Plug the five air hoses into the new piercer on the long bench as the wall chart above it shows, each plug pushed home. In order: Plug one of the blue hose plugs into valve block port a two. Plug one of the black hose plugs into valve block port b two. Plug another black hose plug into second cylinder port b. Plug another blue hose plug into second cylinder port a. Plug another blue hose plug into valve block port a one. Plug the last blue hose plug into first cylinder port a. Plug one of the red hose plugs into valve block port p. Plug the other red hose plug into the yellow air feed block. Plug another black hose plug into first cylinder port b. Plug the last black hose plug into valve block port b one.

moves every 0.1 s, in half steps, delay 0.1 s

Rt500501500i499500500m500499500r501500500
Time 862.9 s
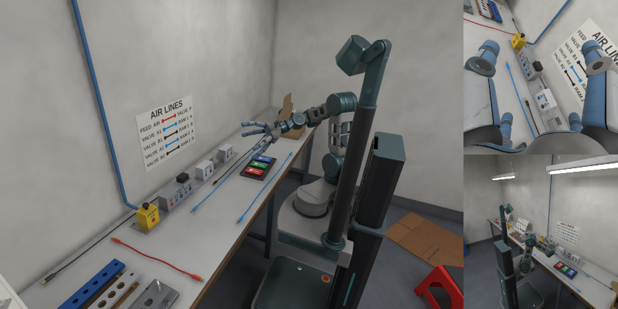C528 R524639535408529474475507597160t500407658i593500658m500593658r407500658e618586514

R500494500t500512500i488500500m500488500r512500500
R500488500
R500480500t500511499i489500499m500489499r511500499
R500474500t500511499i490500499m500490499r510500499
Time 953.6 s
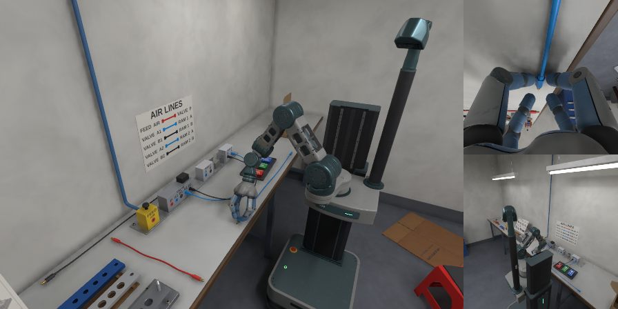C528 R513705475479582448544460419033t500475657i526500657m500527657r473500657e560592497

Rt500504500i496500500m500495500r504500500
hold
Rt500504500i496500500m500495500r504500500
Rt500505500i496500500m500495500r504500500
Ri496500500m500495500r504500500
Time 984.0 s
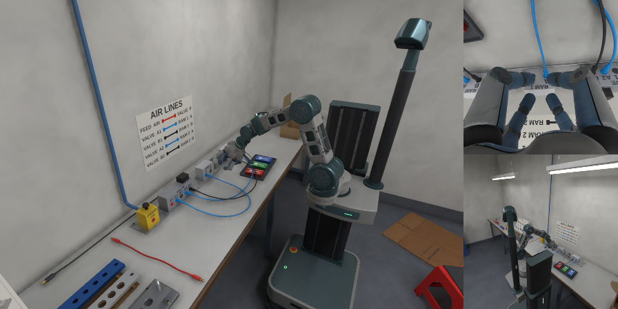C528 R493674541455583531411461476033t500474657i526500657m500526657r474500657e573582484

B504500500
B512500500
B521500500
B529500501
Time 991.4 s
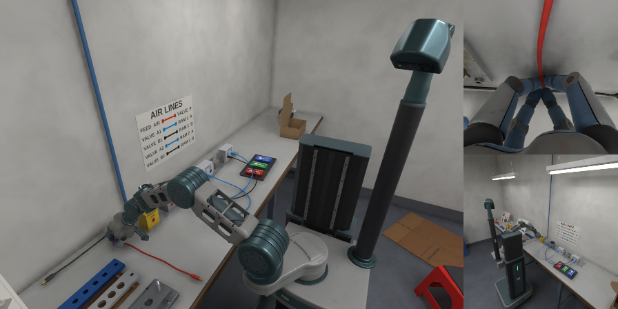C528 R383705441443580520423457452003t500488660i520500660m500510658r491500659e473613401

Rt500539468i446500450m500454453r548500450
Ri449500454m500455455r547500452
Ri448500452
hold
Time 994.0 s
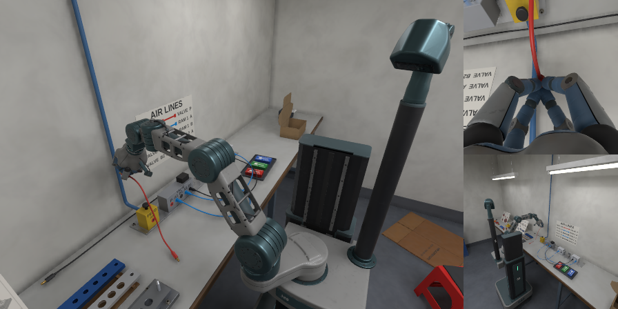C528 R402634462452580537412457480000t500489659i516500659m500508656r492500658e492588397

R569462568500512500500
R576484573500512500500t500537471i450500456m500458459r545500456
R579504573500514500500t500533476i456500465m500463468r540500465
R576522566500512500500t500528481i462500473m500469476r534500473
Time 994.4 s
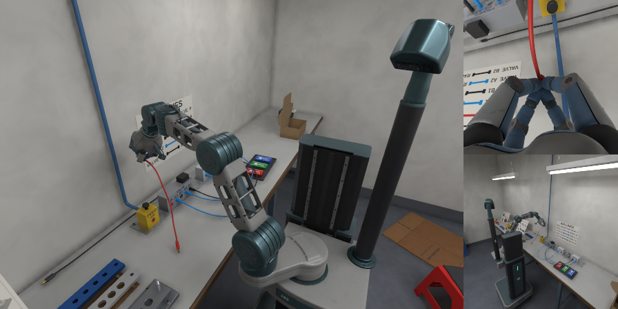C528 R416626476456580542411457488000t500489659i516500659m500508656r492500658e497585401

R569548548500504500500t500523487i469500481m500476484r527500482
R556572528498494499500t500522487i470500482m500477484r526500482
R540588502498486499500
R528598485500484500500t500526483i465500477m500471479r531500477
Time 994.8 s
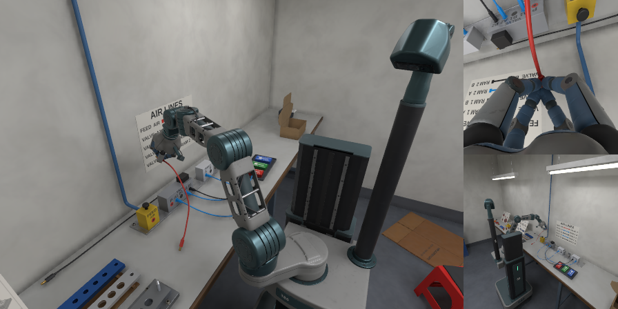C528 R430635487457580543410457491001t500489660i516500659m500509657r491500658e504583403

R522604476500484500500t500529480i461500471m500467474r536500471
R520604475500484500500t500532477i457500466m500463469r540500466
R523604477501484498500t500535474i453500461m500460464r543500461
R523602477501484498500t500538470i450500455m500457458r546500455
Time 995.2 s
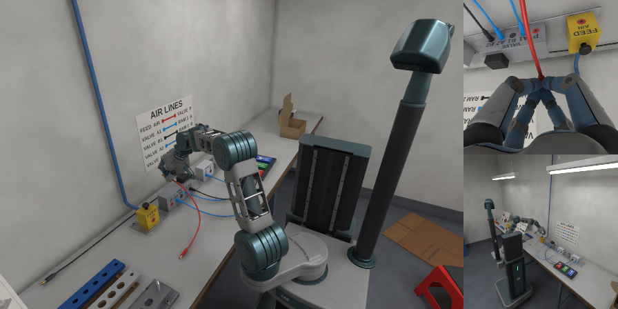C528 R435656483452580538412457480001t500489660i516500659m500508657r492500658e507584403

R521594478500484500500t500539469i449500452m500456456r547500452
R518584481498486499500m500456456
R515566486498490499500
R510546490500494500500t500535473i453500460m500460464r543500460e503520510
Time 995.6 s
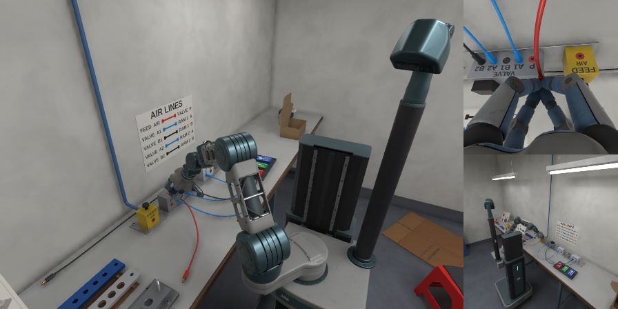C528 R439677478449580532414457471000t500489659i515500659m500508656r492500658e507587407

R506524495500496500500t500530479i459500469m500466472r537500469
Rt500525484i466500477m500473480r530500477
Rt500522487i470500482m500477485r526500482
hold
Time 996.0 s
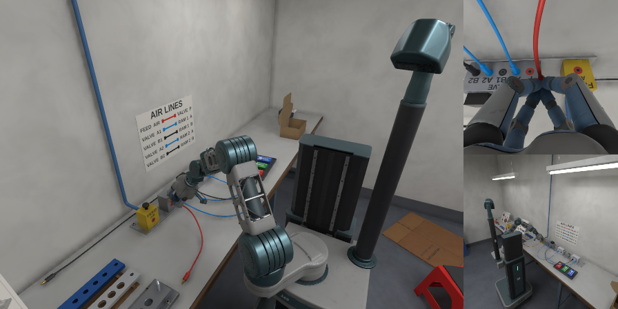C528 R441683477448580530416457468000t500489659i516500659m500508656r492500658e507590408

R501500498
Rt500521488m500509501r493500500
Rr491500501
Rr491500501
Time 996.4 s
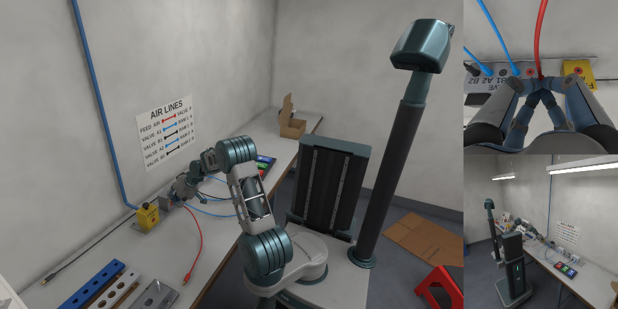C528 R441683477448580530416457468004t500489660i516500659m500512657r489500658e507590408

Rr495500500
Rr498500499
hold
hold
hold
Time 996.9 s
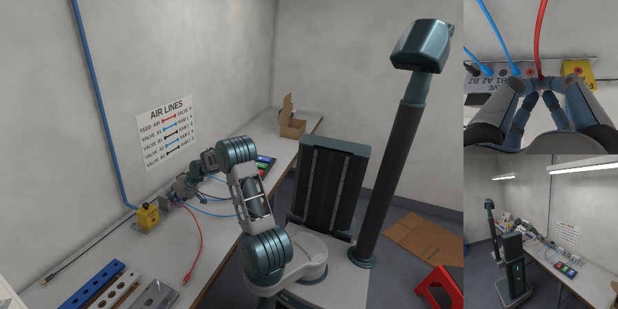C528 R441683477448580530415457468009t500489660i516500659m500518658r482500658e507590408

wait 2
R503514510498504499500
R506530519498508496500
R506540526496510495500
R505544528496512492500
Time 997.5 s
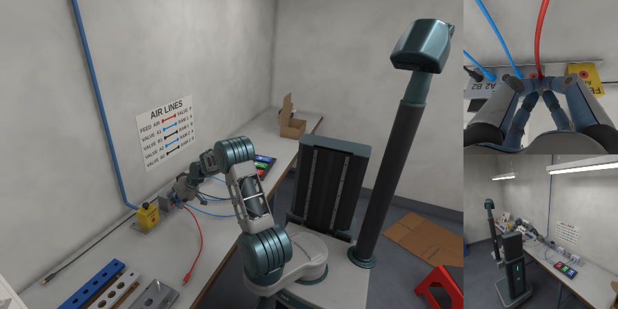C528 R442687479451581531414458471010t500489660i516500659m500518658r482500658e506592410

R503540527497512493500
R498532523498508496500
R495520518
R488512514498502499500
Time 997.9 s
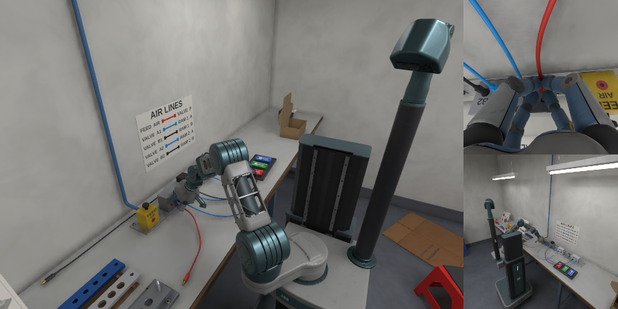C528 R442696485456584532410461479010t500489660i516500659m500518658r482500658e502597417

R486506510
R485502507
R488498506
R488498506
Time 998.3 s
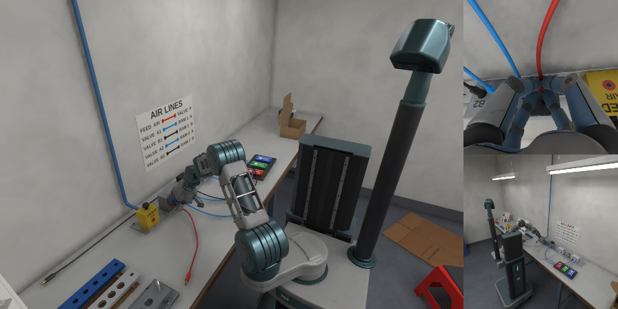C528 R439696487457584532410461479010t500489660i516500659m500518658r482500658e500598418

R488500506
R488498506
hold
R493500503
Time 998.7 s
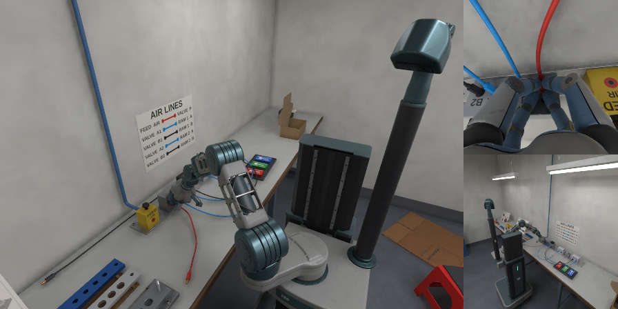C528 R437696488457584532410462480010t500489660i516500659m500518658r482500658e499599419

R497500500502500501500
hold
hold
Rm500492500r508500500
hold
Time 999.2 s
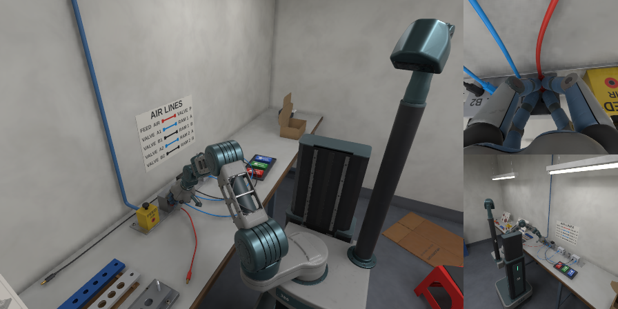C528 R437696488457584532410462480010t500489660i516500659m500517658r482500658e498599419

hold
hold
hold
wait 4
R488498506
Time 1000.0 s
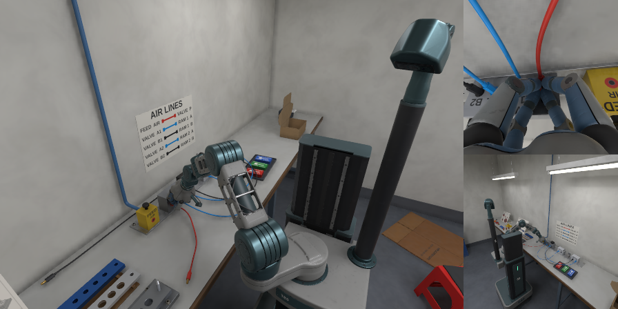C528 R437696488457584532410462480003t500489660i516500659m500511658r488500659e498599419

R480496511
R475494512
R471494514
R468494514
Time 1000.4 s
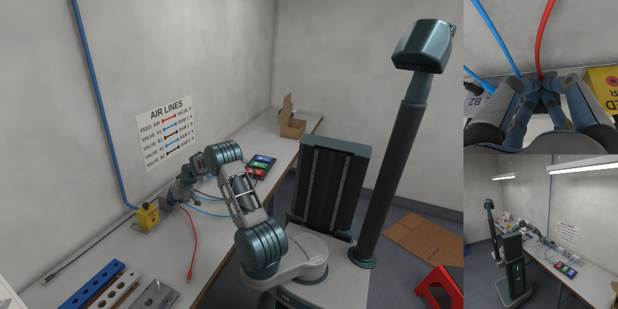C528 R436696489458585532409463480004t500489660i516500659m500511658r488500659e497600420

R468494514
Rr503500499
Rm500504501r506500498
Rm500506502r508500497
Rm500508502r510500495
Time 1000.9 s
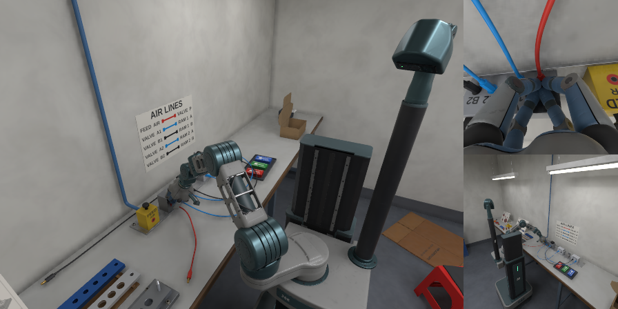C528 R435696489458585532409463480000t500488660i516500659m500507657r488500659e497600421

Rm500510503r505500498
R471494514504500505500m500512504r503500499
R472494512505500506500
R472494512507500510500
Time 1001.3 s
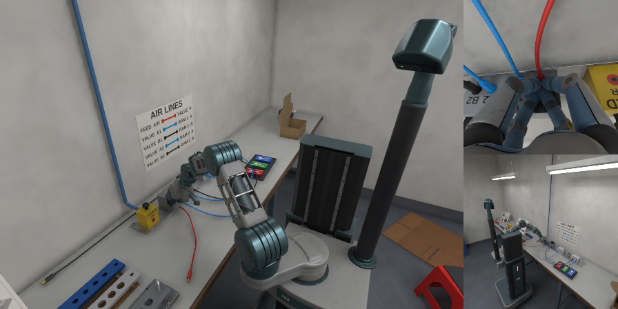C528 R435696489457585532410462480000t500489660i516500659m500507656r488500659e497600421

R472494512511500512500
R473494510511500512500
R473492510511498512500m500501502r503500498
R472492512509498511500r504500498
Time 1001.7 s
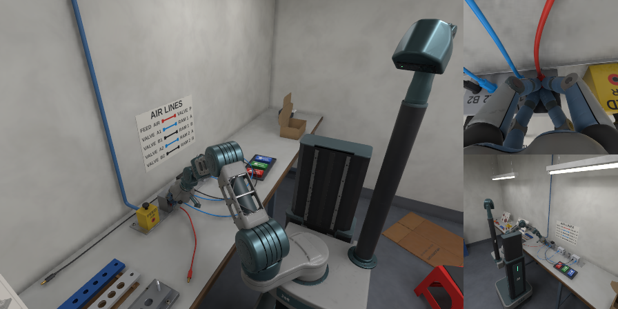C528 R435696489453581535412458479001t500489660i516500659m500509656r489500658e498600420

Rr506500497
R472492512507498507500r508500496
Rr509500495
Rm500501500r511500494
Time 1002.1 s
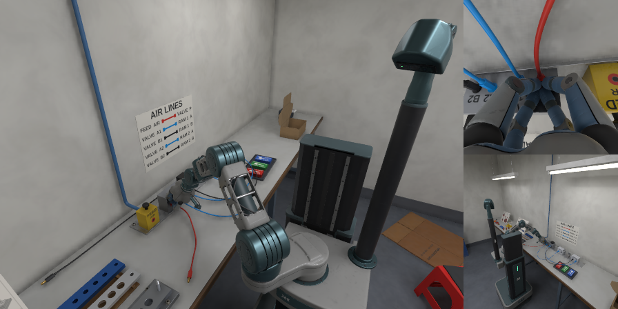C528 R435696489451579537413457478001t500488660i516500659m500508657r489500658e499600419

R476494510
R487496505
R494496501
R502498497
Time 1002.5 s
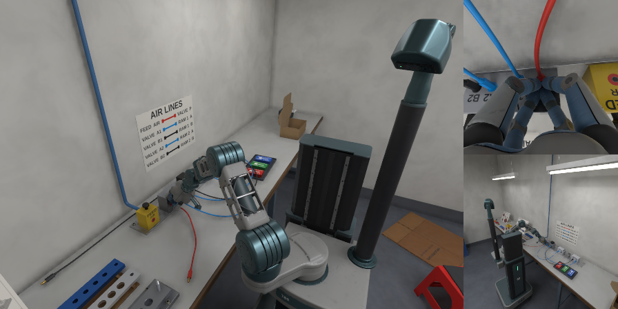C528 R435696489450578537413456477001t500488660i516500659m500509657r489500658e499600419

R505498496502500504500
R507498497
hold
hold
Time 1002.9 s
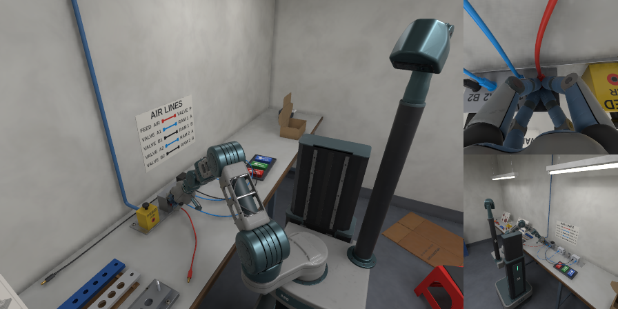C528 R435696489449577538414454476002t500488660i516500659m500510657r489500658e500600418

R503498500t500513493i481500490r501500500
R500498500t500502499i497500499r501500500
Rt500498500i502500500m500502500r498500500
R503498500t500496500i504500500m500504500r497500499
R507498497t500491499i507500499m500508500r493500499
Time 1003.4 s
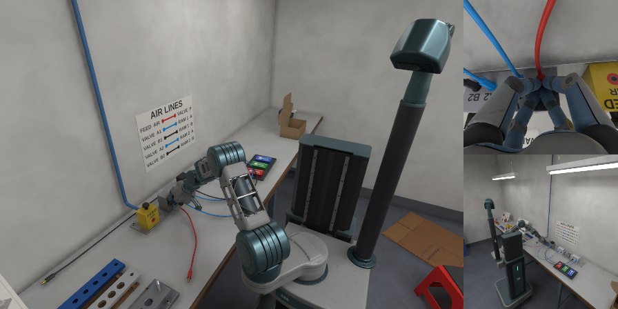C528 R435696489449577538414455476004t500487660i517500660m500510657r488500659e500600418

R513496492t500482497i516500498m500519500r486500499
R520484489500498500500t500487498i514500498m500514500r489500500
R522472486500494500500t500495499i504500499m500508500r493500500
R523462482500492500500t500501500i496500500
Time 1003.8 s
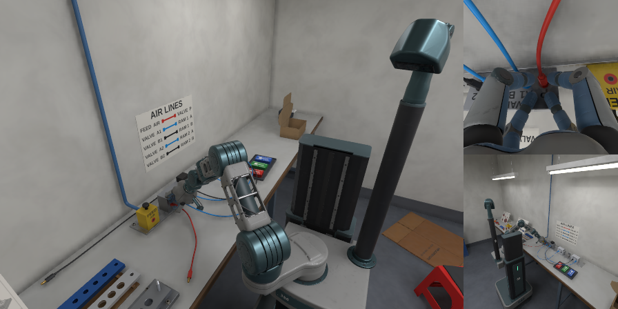C528 R438694487448577538414455476034t500472658i530500658m500525657r476500658e502598417

R520458472498488499500t500502500i495500500
R513466468498480499500
R506480467498472499500
R501490467498466499500i499500500
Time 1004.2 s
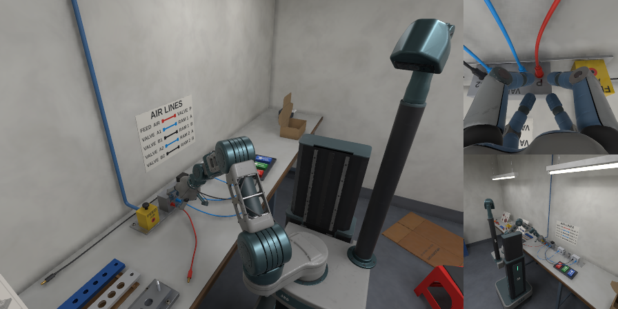C528 R442686481445577532418455466034t500473658i527500658m500527657r474500658e508592413

R500492461498464499500
R501494454500462497500
R499496450500460497500
R500496448498460499500
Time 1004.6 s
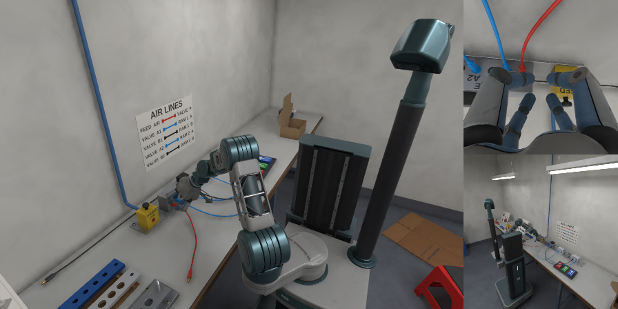C528 R442684473440578518427456448034t500473658i526500658m500527657r474500658e510591413

R501496447498460499500
R504498446498460499500
R504498446498460499500
R505498447498460499500
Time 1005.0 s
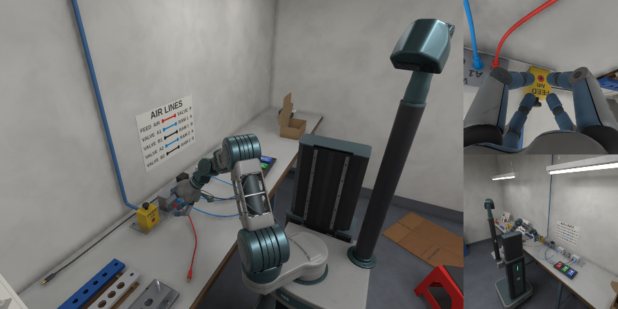C528 R442684460438579498447457427034t500473658i526500658m500527657r474500658e511591415

R508498447500460497500
R509498445500460497500
R511498446500460500500
R513500448500460500500
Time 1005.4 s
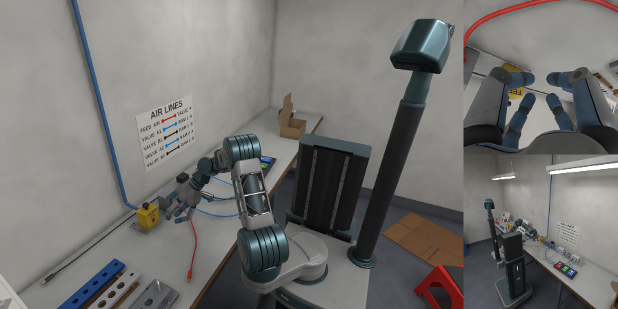C528 R444683449442580483467457416034t500473658i526500658m500527657r474500658e511591415

R514500449500460497500
R514500449500460497500
R516500450500460497500
R517502451501460498500
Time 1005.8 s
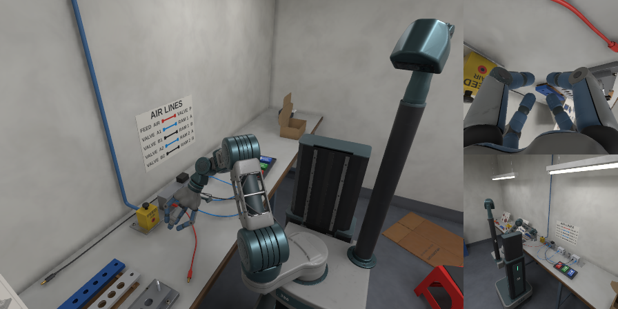C528 R447683438450580467492458410034t500473658i526500658m500527657r474500658e511592415

R519502452501460498500
R521502453501460498500
R522502455501460498500
R524502456501460498500
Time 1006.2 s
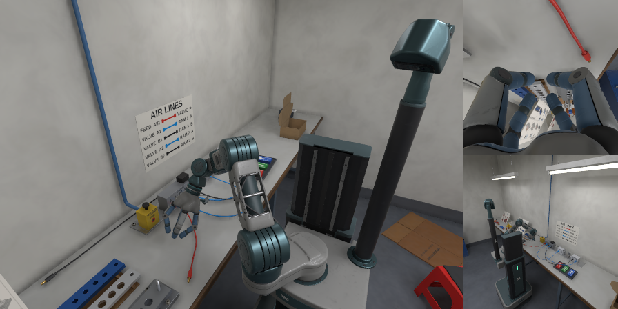C528 R451684427462581455518459411034t500473658i526500658m500527657r474500658e509592414

R523502457500460497500
R524504458500462497500
R525504461501462498500
R525504461502462501500
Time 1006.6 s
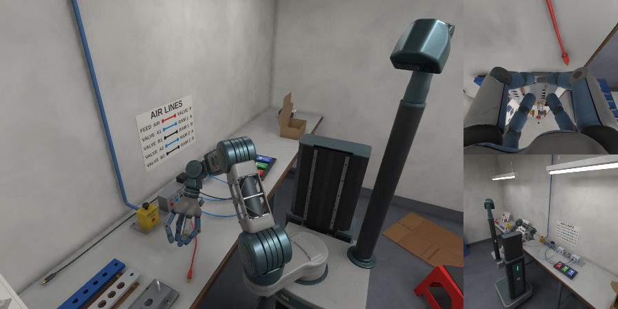C528 R456684418478582447542459419034t500473658i526500658m500527657r474500658e507593412

R523504465500462500500
R522504469501466498500
R520502472501470498500
R517502475501476498500
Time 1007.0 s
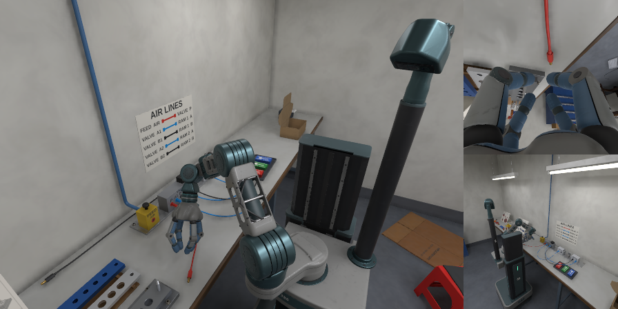C528 R462685411492582444563460433034t500473658i526500658m500527657r474500658e506594409

R515502482501480498500
R512502484500484500500
R509502487500486500500
R505500493
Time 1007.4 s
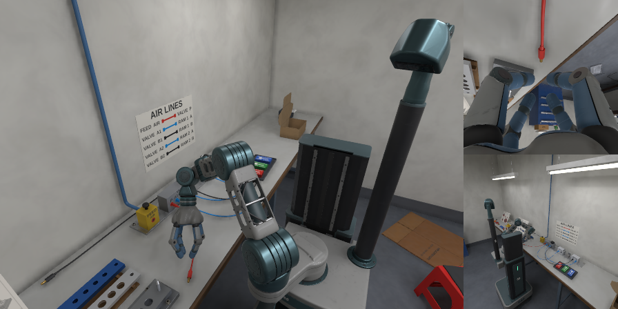C528 R465685406502583444572460443034t500473658i526500658m500527657r474500658e505594406

R501500498
hold
hold
R501518498500498500500
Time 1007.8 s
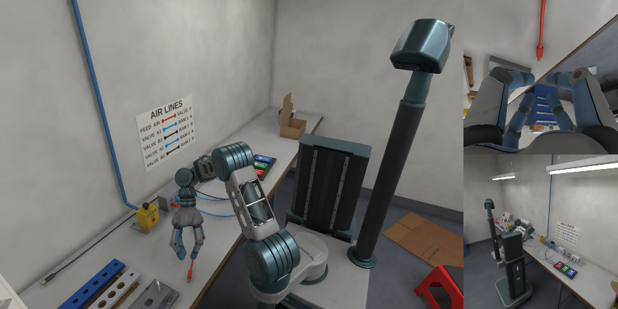C528 R466686405504583444574460446034t500473658i526500658m500527657r474500658e505594405

R501538496502496501500
R500556493502494501500e494534498
R501562491502494501500e493542500
R502560494
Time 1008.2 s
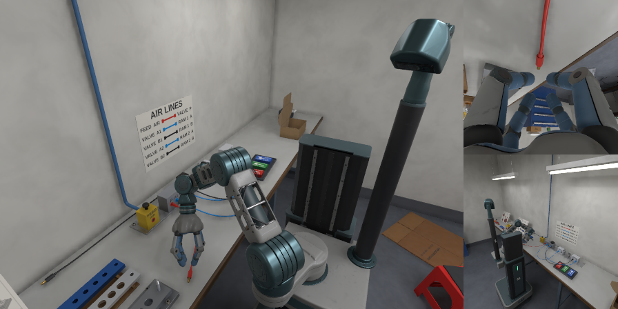C528 R466694404505583444576460448034t500473658i526500658m500527657r474500658e504598406

R501552496503498500500
R500540497
R500528500
R500514500
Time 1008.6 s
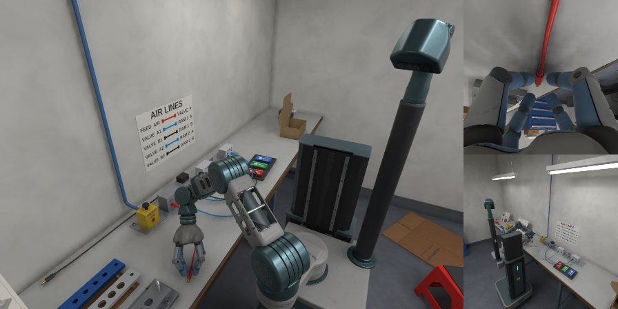C528 R466704403506583445577460449034t500473658i526500658m500527657r474500658e502605406

hold
R501502498500500500500
hold
Rt500504500i496500500m500495500r506500499
hold
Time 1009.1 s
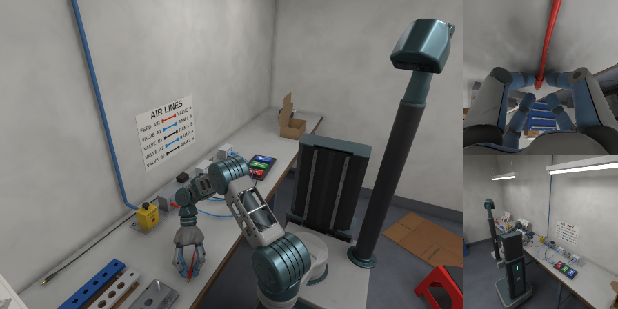C528 R467705403506583445577461449031t500475657i524500657m500526657r475500658e502606406

Rt500504500i496500500r505500500
Rt500504500i496500500m500495500r504500500
R500500500t500504500i495500500m500495500r504500500
Rt500505500i495500500m500495500r505500500
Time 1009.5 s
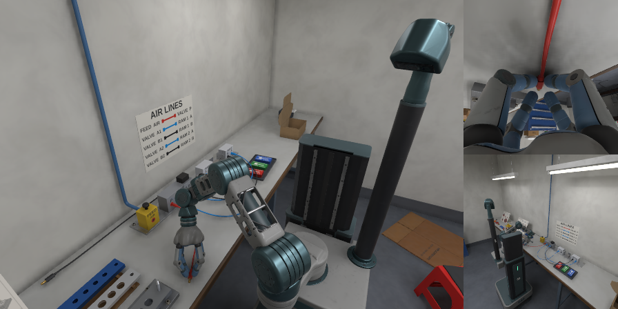C528 R467706403506583445577461449020t500480658i520500658m500519657r481500657e502606406

Rt500505500i494500500m500495500r504500500
Rt500506499i494500499m500495500r504500500
Rt500507499i492500499m500495500r505500500
Rt500508499i491500498m500495500
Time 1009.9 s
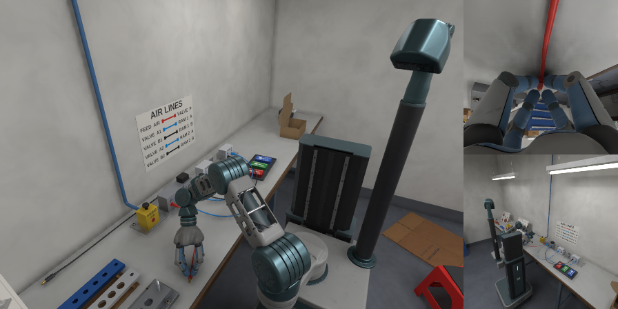C528 R467706403506583445577461449012t500482659i519500659m500514657r486500657e502606406

Rt500508499i491500498m500495500r505500500
Rt500510498i489500498m500495500r505500500
Rt500511497m500494499r506500499
Ri487500497m500494499r506500499
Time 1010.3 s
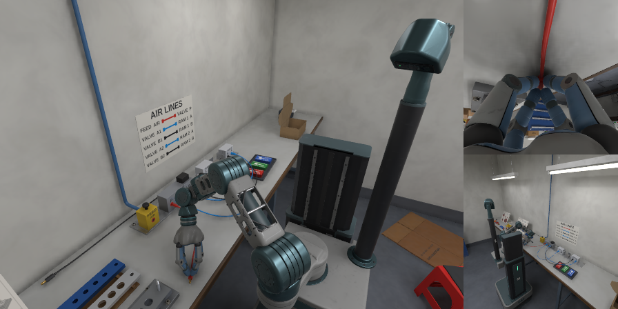C528 R467705404506583445577461449008t500484661i518500661m500511659r489500659e502606406

Rt500515493i480500490m500486493r513500493
Rt500530482i460500473m500467476r533500477
Rt500541470i446500452m500453456r547500457
Rt500542467i443500446m500451451r549500451
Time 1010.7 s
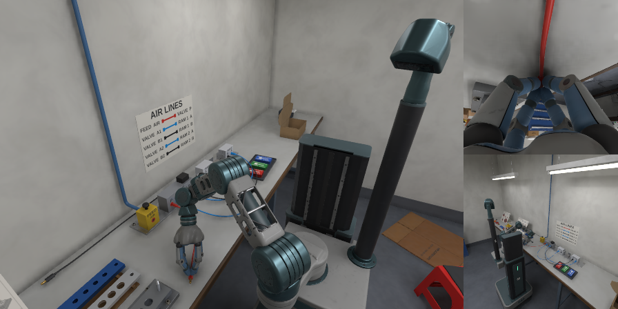C528 R467705404506583445577461449002t500487660i514500660m500508658r492500658e502606406

Rt500540468i447500449
Rr548500452
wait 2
R500492497500502500500
R498476499500504500500
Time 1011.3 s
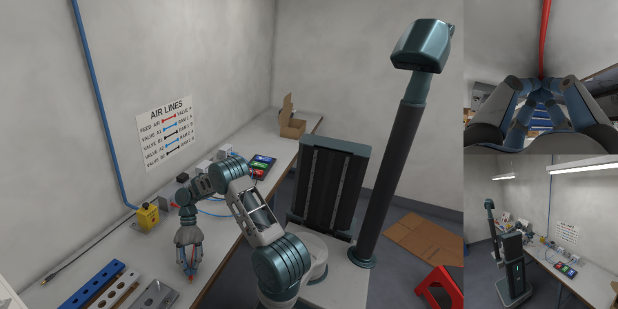C528 R466705403506583445577461449001t500487660i514500660m500508658r492500658e503605406

R496452502500506500500t500539471i449500453m500454456r546500456
R491436509500510500500t500534476i454500462m500460465r541500465
R485440514498520499500t500529481i460500471m500466473r535500473
R482454519497530500500t500529482i461500472m500466474r534500474
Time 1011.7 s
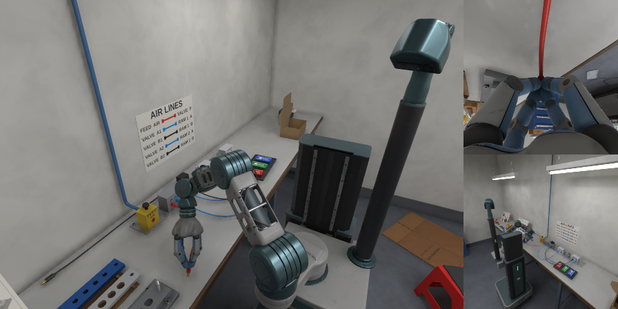C528 R465693405501584445572461442002t500487660i514500660m500508658r492500658e505599405

R479470522499536502500t500532479i457500467m500462469r538500469
R477480523500538500500t500535475i453500461m500458463r542500463
R474486526500538500500
R472488529500538500500t500536474i451500458m500457461r544500461
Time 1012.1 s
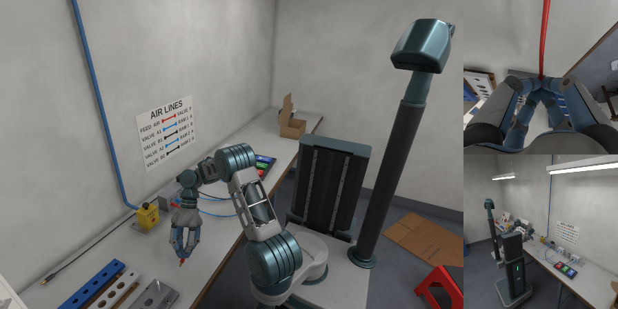C528 R459688410486584447554461425001t500487660i514500660m500508658r492500658e507595407

R473488532500540500500
R473490532500540500500t500538472i450500455m500455458r545500458
R473492535500538500500t500541468i447500449m500452452r548500452
R473490538500538500500
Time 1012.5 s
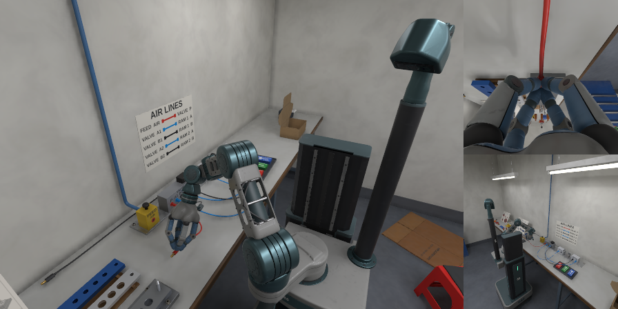C528 R454686416474584452533461414001t500487660i514500660m500508658r492500658e508594408

R473490538500538500500
R475492539502538501500
R477494540502538501500t500538472i450500455m500455458r545500458
R477492540500540500500t500540468i447500449m500453452r548500452
